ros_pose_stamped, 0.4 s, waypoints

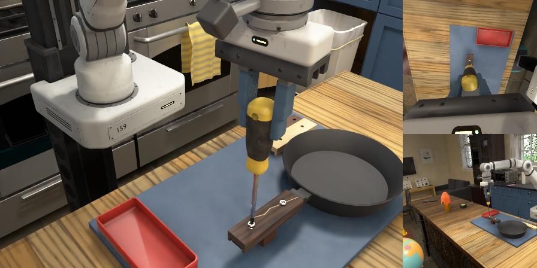R 675 -172 248, 0 0 -100, -100 -9 0, 31. Camera 896 -503 508, -57 59 -58, 72 70 0
pose: {position: {x: 0.6751, y: -0.1716, z: 0.2475}, orientation: {x: 0.739, y: -0.674, z: 0.001, w: 0.003}}
gripper: {position: 0.0312}

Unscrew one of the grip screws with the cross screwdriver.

pose: {position: {x: 0.6736, y: -0.1707, z: 0.2464}, orientation: {x: 0.429, y: -0.903, z: 0.002, w: 0.001}}
gripper: {position: 0.0219}
